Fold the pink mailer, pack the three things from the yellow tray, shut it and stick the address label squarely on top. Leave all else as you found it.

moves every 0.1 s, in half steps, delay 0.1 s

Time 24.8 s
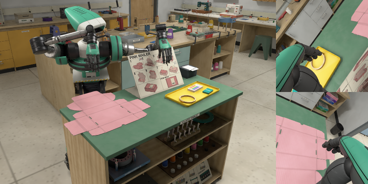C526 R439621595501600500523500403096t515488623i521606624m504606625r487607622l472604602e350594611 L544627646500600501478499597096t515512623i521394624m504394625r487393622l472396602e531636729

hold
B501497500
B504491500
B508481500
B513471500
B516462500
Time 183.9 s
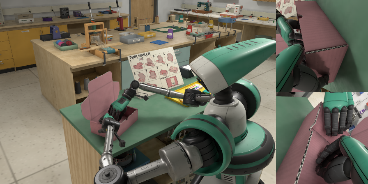C526 R473679532475597497442482420001t515540624i521556626m504557625r488557622l472559610e577651548 L455675504433563539450500413016t517462622i522430626m504433625r488437622l472435610e482642382

Rt503477504 L496494500t501478490i499519494r500502500
Lt501477489i499520494m500511496r500505498
Rt503476504 Lt501476489m500512496
hold
hold
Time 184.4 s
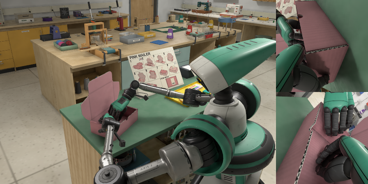C526 R473679532475597496442482420001t515540624i521556626m504557625r488557622l472559610e577651548 L455675504433563539450500413015t517463623i522431625m504434625r487439621l472437610e482642382

Rt503475504 L496502500t501475488i498520494
L494508501t500480491i498516495m501510496r501502499
Rt502475504 L494514499500498502500t499483493i499514496m501508497r501502500
L494520501500498502500t500486494i500513497r501501500
L492526501t500488495i500512497m500507497r500501500
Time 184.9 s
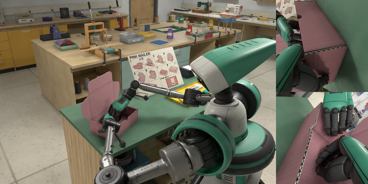C526 R473679532475597497443482420002t514540624i521556626m504557625r488557622l472559610e577651548 L456676504432561539450500413015t515463623i521431625m504435625r488438622l472437610e482643382

Rt503474503 L492530499498500500500t500489496i500511498m500507498
L490536499498500500500i500510498m500506498
L490540499t501490497
L490544499496498498500t503490497i500510498m501505499r500502499
L488548499i500509498
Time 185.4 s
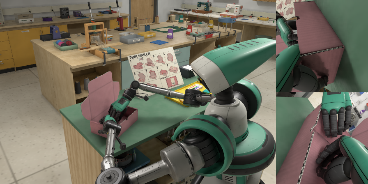C526 R473679531475597497443482420003t513539623i521556626m504557625r488557622l472559610e577651547 L456677504431560541450502413017t513465623i521431625m503435625r487438622l472437610e482644381

Rt505475505 L488548499
Lt504490497
Rt506475505 L488546499496498502500r500501500
Rt507476504
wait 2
L488536497t505481494i500513497m500508498r501503499
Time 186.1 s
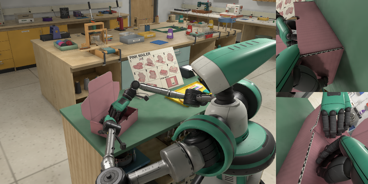C526 R473679531475597497443482420002t513539623i521556626m504557625r488557622l472559610e577652548 L456677504432561541450502413018t512466623i520431625m504434625r487438621l472437610e482644382

Rt507475504 L488528497496498502500t506472488i500518495m501510496r501504499
Rt507475504 L488520499496498502500t506472487
Rt507475504 L490512499496498500500t506472487i500519494m501511496
L490506499
L490502499
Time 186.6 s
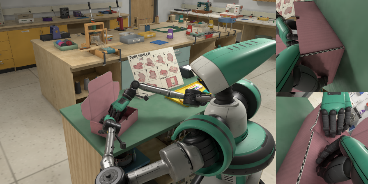C526 R473679532475597497443482420002t514539623i521556626m504557625r488557622l472559610e577652548 L456677504433563539450501413016t513464623i520431625m504434625r488438622l472437610e482643382

Rt506474504 L492496499498500500500
L492492499
L494490501m500511496r500505498l500501500
Rt505475504 L496488500
L496488502
